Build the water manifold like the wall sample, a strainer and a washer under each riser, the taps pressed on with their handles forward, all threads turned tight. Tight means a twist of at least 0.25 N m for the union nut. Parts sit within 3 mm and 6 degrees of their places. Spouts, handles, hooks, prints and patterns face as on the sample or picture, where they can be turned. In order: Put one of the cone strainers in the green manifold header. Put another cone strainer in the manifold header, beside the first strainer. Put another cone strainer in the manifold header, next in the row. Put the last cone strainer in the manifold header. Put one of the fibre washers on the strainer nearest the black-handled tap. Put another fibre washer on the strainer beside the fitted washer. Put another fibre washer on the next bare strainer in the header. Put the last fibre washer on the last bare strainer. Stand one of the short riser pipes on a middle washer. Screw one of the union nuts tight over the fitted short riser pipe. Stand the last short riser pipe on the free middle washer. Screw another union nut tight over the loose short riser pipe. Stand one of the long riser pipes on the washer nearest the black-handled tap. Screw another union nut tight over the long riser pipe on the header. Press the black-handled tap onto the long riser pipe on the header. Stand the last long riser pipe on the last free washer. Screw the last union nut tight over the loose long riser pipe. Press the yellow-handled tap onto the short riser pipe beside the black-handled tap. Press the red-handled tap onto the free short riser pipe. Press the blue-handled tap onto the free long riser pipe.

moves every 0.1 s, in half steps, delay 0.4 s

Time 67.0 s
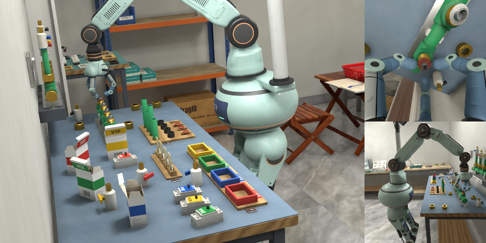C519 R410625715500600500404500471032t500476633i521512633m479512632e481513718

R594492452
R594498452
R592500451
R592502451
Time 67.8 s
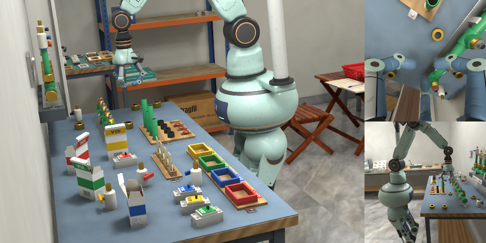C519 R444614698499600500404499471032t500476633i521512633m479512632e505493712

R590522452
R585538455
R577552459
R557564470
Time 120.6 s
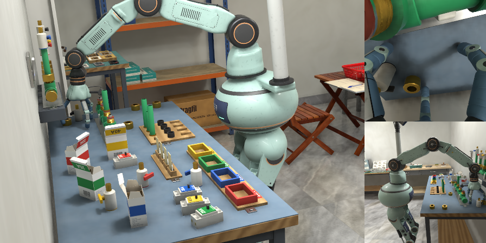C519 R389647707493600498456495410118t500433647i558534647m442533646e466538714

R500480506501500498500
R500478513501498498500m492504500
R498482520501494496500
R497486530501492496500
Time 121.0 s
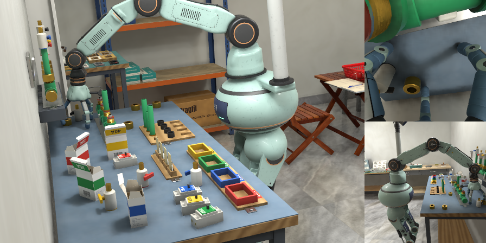C519 R389646707493600498456495410120t500432647i559534647m441534647e467538714

R495494536502490494500
R492496533502490494500
R491502531501492496500
R492506525501492498500
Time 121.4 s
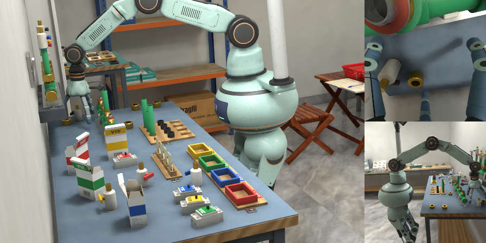C519 R389642710495600498458496409142t500418647i571541647m429541647e467536715

R493514515501494498500
R494518506501498498500
R497522503502500499500
R498520501
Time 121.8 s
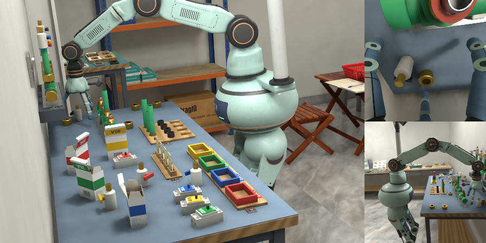C519 R387641717498600499465498406142t500418647i571541647m429541647e466539719

R498512499
R500506500
hold
hold
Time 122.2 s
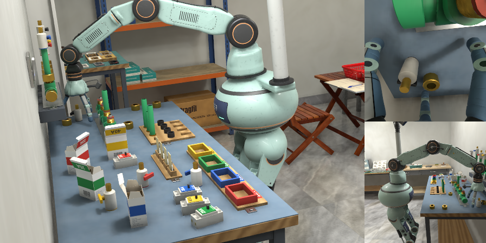C519 R386645719500600500467500406142t500418647i571541647m429541647e464543720

R501498498t500506500i495497500m505497500
R501498496t500512500i489494500m511494500
R502500494
R504500495t500508499i491495499m496503499
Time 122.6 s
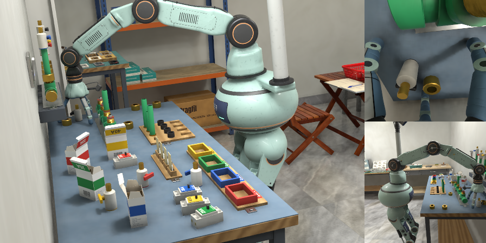C519 R386647719500600500467500406142t500418647i571541647m429541647e464545720

R503500497t500506500i491495500
R501500496t500505500i496498500
R502502494t500506500i496497500m499501500
R504500495t500507500i496498500
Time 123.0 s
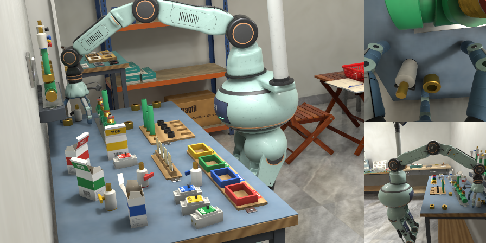C519 R386646718500600500467500406127t500429647i561536647m438535647e464544719

R503500497t500498500i495497500m507496502
R501500496t500497500i498499500m505497501
R501500496t500498500m510494500
R501500496m498501499
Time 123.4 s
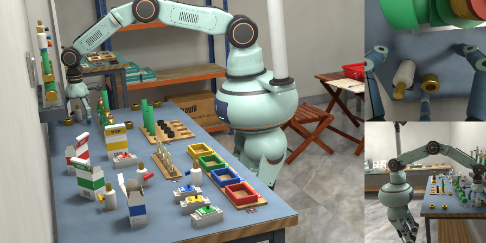C519 R387646717500600500467500406122t500436647i554531647m430540646e464544719

R503500497t500502499
R504500495t500502500
Rt500502500m498501500
R501500496t500501500i496498500m505497501
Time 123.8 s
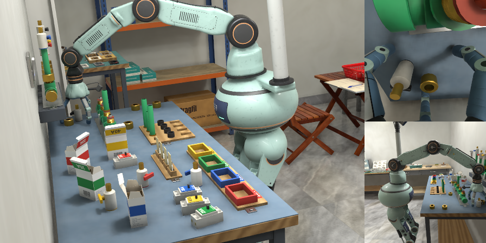C519 R387646717500600500467500406114t500436647i551529647m437536647e464543719

Rt500506500i489494500m513492503
Rt500501500i501501500m508495500
Rm497502499
Rt500499500
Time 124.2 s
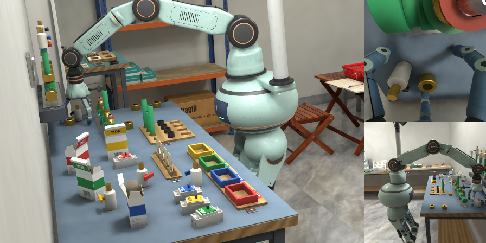C519 R388647716500600500467500406116t500438647i551529647m433539646e464543718

Rt500498500i499499500m502499500
Rt500504500i490494500m513492501
Rt500501500i501500500m509495500
Rt500499500i500499500m500500499
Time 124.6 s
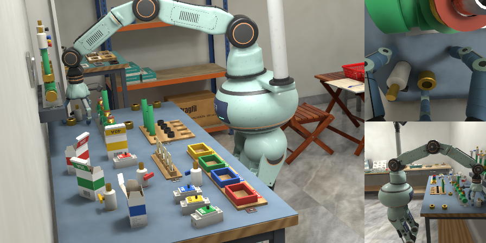C519 R388647715500600500467500406107t500441647i548528647m441534647e464543718

Rt500505500i494496499m503498500
Rt500509500i487493499m508496501
Rt500502500i497499500m503499500
Rt500508500i492496500m497502499
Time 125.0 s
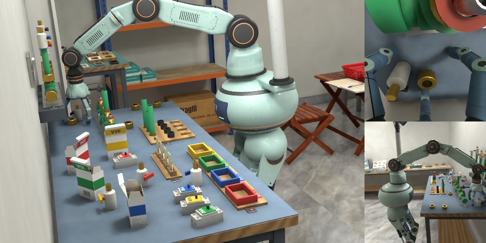C519 R388647715500600500467500406099t500442647i545526647m446531648e464543718

R502500499i496498500
Rt500507499
Rt500511500i496497500
Rt500511500
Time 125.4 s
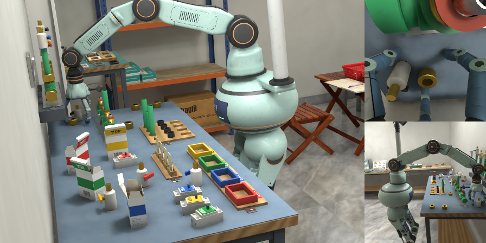C519 R388647715500600500467500406088t500447647i538522646m449529648e464543718

Rt500505500i496498500
Rt500501500i498499500m503498501
Rt500506498i492496498m511494500
Rt500502500i499500500m504498500
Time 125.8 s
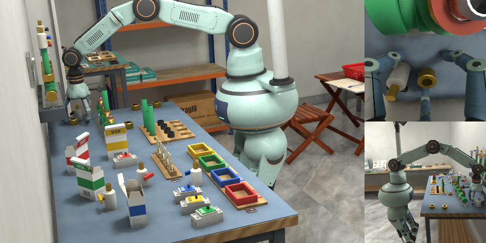C519 R388647715500600500467500406082t500457647i534520646m445532647e465542718

Rm503498500
Rt500504499i497498499m505497500
Rt500510497i489493496m512493499
Rt500513496i483490494m517490498
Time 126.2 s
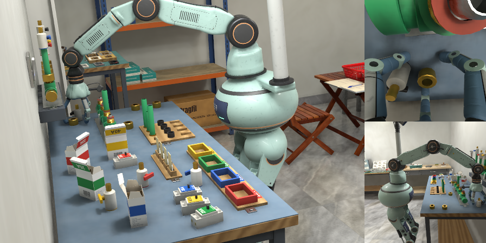C519 R388647715500600500467500406071t500464646i530517646m449530647e465542718

hold
Rt500490503i512507504m509495501
Ri517510506m506496501
Ri517510505m506497501
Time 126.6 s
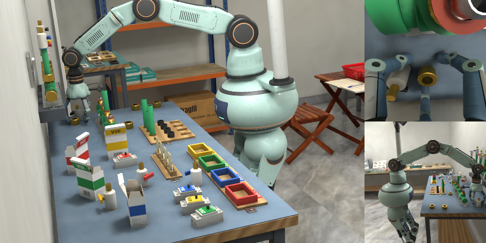C519 R388647715500600500467500406058t500470645i525514645m455526647e465542718

R502500499i506504501
Ri501501500
Rm502499500
R502500499i499499500m501500500
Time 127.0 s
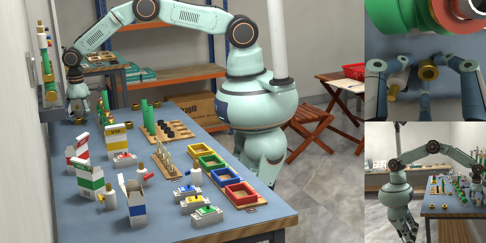C519 R388647715500600500467500406050t500468646i526515646m468518647e465542718

hold
Rm499501500
R502500499
Rm499501500
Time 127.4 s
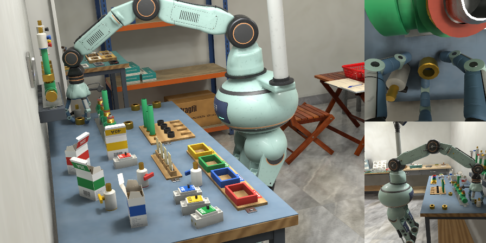C519 R389647715500600500467500406054t500465646i532518647m471517647e465542718

R502500499m499501500
R502500499
R502500499
hold
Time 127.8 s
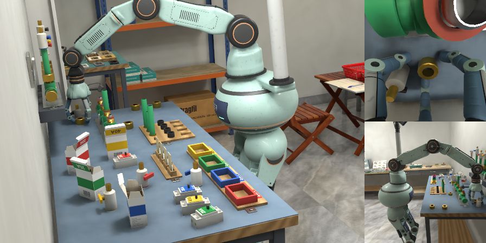C519 R389646715500600500467500406054t500465646i531518647m470517647e465541718

R502500499
hold
Rm500500499
R501500498
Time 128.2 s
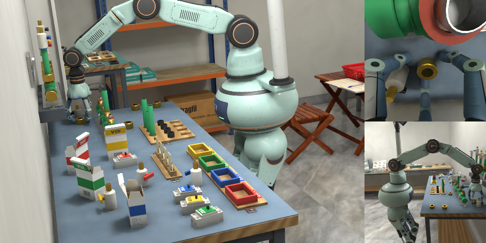C519 R390646715500600500467500406055t500465646i531518647m469518647e465541717

R502500499
hold
hold
hold
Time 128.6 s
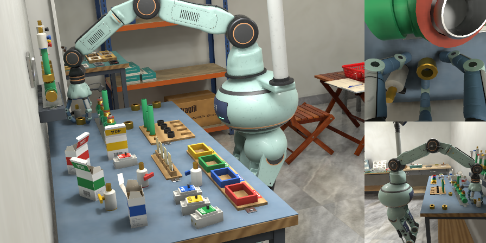C519 R390646714500600500467500406055t500465646i531518647m469518647e465541717

R495500494t500505500i495497499m504498500
R490500491
R492500493t500505500i495497500m504498500
R495500496t500505500i496498500m504498500
Rt500505500i496498500m504498500
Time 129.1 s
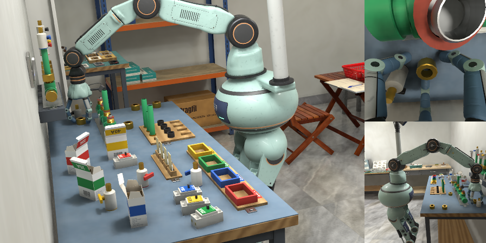C519 R390646714500600500467500406056t500465646i531518647m469518646e465540717

Rt500505500i496498500m503498500
R500498500t500505500i496498500m503498500
R502494501t500499500i496498500m499500500
R502490501i499499500
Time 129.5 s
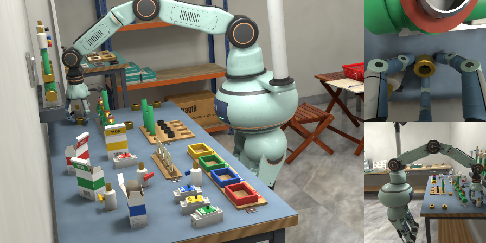C519 R389646713500600500467500406044t500471646i525515647m473516646e465542716

R504482501t500509497i491495496m510494496
R511464504t500518493i481489490m521488491
R519444506t500523489i475486484m527484485
R525422506501498498500t500516493i481489489m521488489
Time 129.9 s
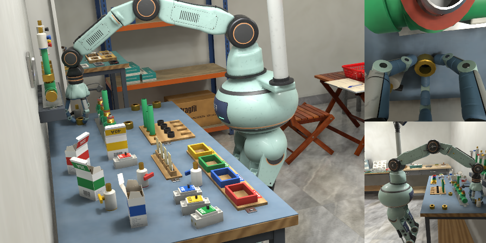C519 R389646713500600500467500406037t500475647i522513647m475515647e465542716

R525406501499494498500t500509496
R518420497498492499500t500492507i509505509m492505509
R507462496t500494506i508505508m493505508
Rt500498504i505504506m495503505
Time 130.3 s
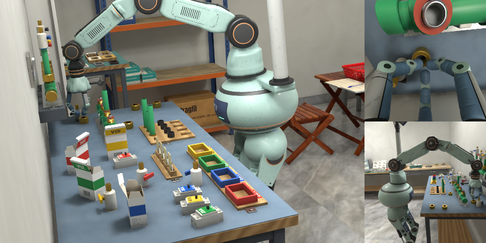C519 R391638714499600500467500406000t500491640i505503638m492505639e468534717

Rt500505501i499500502m502500501
R500500500t500507501m503498501
Rt500506500i496498500m503498500
R500500500t500501500i501500500m499500500
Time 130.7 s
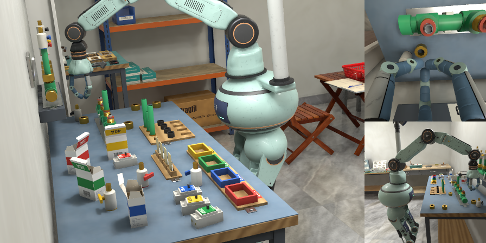C519 R395623713500600499471499404009t500487645i510505644m488506645e474523717

R498508501t500482500i513507500m489507500
R496520505t500476500i518510500m483510500
R496528507
R496532507
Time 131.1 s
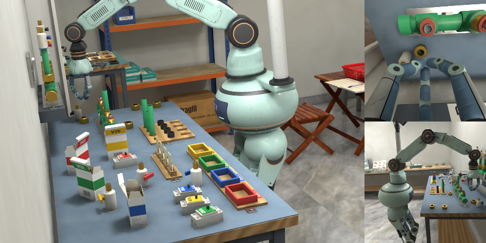C519 R395623713500600499471499404004t500493647i509505647m490506647e473524717

R494532506
R494532506
R493534504
R491532501
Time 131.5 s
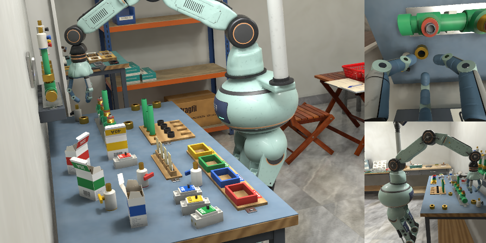C519 R394626714500600499471499404039t500472647i523513647m476514646e472526717

R494532500
R494528500502500501500
R496518499
R498506499
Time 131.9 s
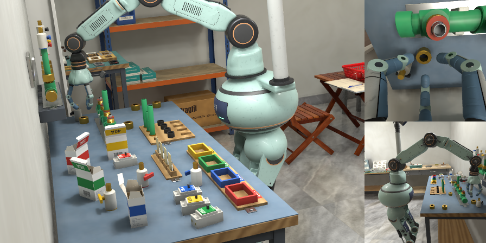C519 R393634715500600499471499404046t500469647i527515647m473515646e469531718

hold
hold
R496510499
R494518498
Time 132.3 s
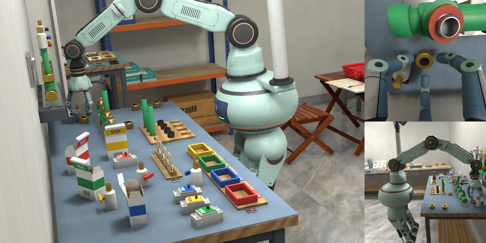C519 R391639715500600500471500404046t500469647i527515647m473515646e467535718

R496524499
R498524499
R500522500
R500516500
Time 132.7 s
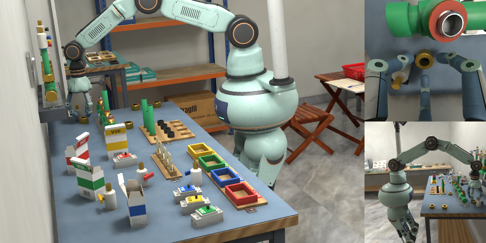C519 R391641715500600500471500404046t500469647i527515647m473515646e467536718

R500508500
hold
hold
Rt500506500i496498500m504498500
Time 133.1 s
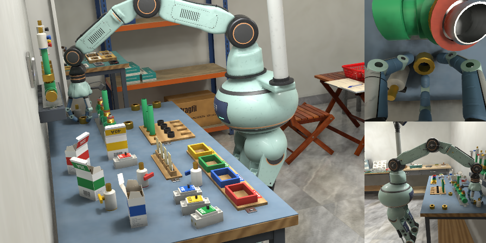C519 R391646715500600500471500404046t500469647i527515647m473516646e466539718

hold
Rt500506500i496497500m504498500
Rt500499500i496497500m504498500
Ri496497500m500499500
Rt500503499i499500499m501499499
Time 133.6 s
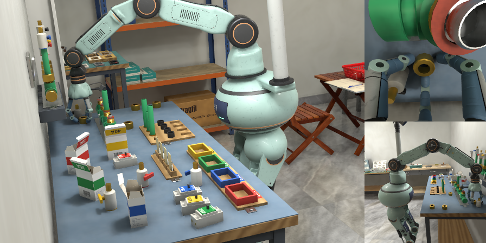C519 R391646715500600500471500404042t500472647i525514647m475515646e465540718

Rt500512496i489494495m511493495
Rt500518493i482490490m520489491
Rt500517493i481489490m520488490
Rm520488490
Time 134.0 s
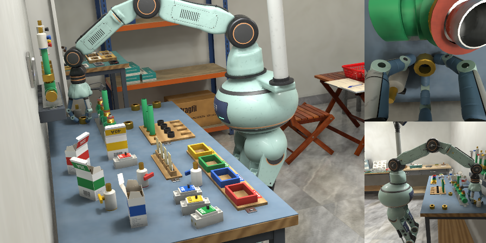C519 R391646715500600500471500404037t500473647i522512647m476513647e465540718

Ri481489490m520488490
R500498500t500517493i481488490m521488489
R500494500
R500488500t500517492i480488489m522487488
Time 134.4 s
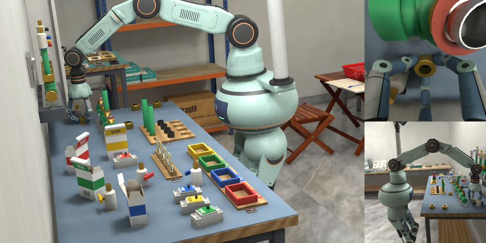C519 R391647715500600500471500404033t500476646i520512646m478513646e465540718

R502480501t500518492i479488489m523487488
R506462502
R510442503t500519491i477487487m524486486
R514418502500498500500t500521490i475485485m527484485
R517402499500496500500
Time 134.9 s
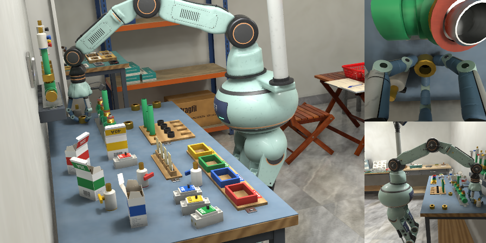C519 R390645715500600500471500404033t500476646i520512646m478513646e466539718

R517398491501490498500m527485485
R520398483501484498500
R525400472500478500500
R530408463500474500500
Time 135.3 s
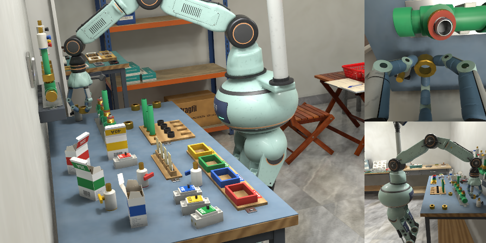C519 R392633715500600500472500404032t500477646i520512646m478513646e470530718

R539426447501470498500
R546444432499466498500
R552466420499464498500
R556484415500464500500
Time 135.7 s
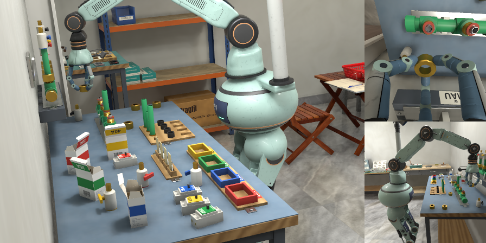C519 R397610712499600500483500401032t500477646i520512646m478513646e478516716

R557496411500464500500
R555500410501464498500
R551504417501466498500
R545508430498470499500
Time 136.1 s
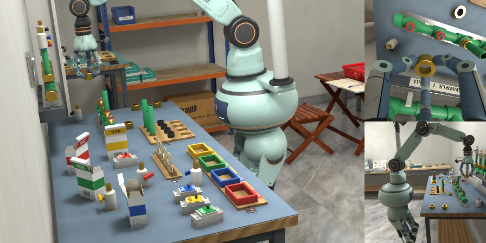C519 R407598698500600500508500400032t500477646i520512646m478513646e488506711

R528516456498482499500
R513522479498492499500
R504516495i475486486
R500504500
